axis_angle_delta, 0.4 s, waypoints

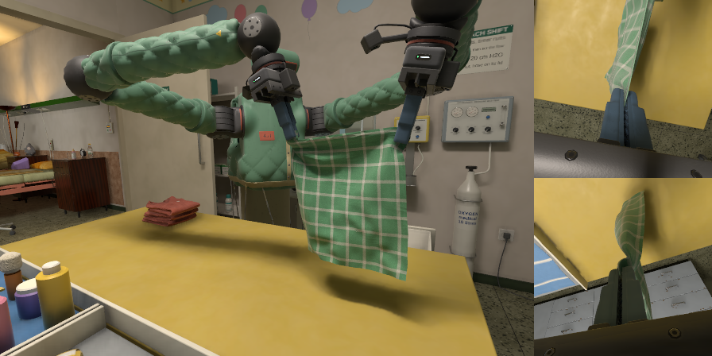R 808 -136 1145, 27 24 -93, -65 76 0, 2. L 944 10 1137, -15 -16 -98, -74 68 0, 2. Base. Camera 1330 -298 1143, -97 20 -16, 21 98 -2

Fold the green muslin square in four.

right position: 0.1 -0.3 -0.3; rotation: -0.85 0.49 -0.21 1.3; gripper: 0.0
left position: 0.3 0.2 0.1; rotation: 0.54 -0.84 -0.08 0.8; gripper: 0.0
base: 0.0 0.0 0.0
